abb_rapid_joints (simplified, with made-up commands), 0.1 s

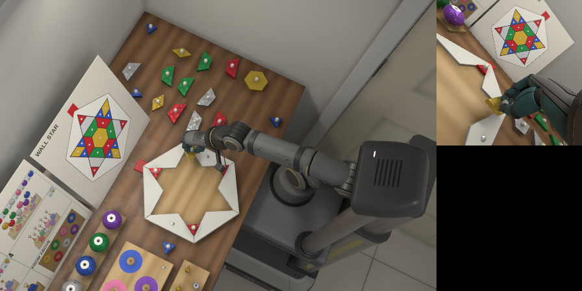R joints 29 -32 38 138 28 31 -11, 381 92 77, 2 0 -100, 100 7 2, 4, tips 13 30 104, 20 47 105, 5 47 105. Torso joints 384. Base. Camera 221 591 1461, 6 -37 -93, -90 -43 11
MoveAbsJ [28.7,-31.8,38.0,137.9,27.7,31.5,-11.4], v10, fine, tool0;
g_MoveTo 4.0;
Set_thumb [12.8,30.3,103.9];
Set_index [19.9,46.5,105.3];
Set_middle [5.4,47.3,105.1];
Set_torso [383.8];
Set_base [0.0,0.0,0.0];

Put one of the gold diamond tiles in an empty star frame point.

MoveAbsJ [27.5,-31.2,38.7,137.6,26.4,30.8,-9.2], v80, fine, tool0;
g_MoveTo 0.0;
Set_thumb [13.6,39.6,100.8];
Set_index [19.3,41.4,103.7];
Set_middle [4.9,43.2,103.1];
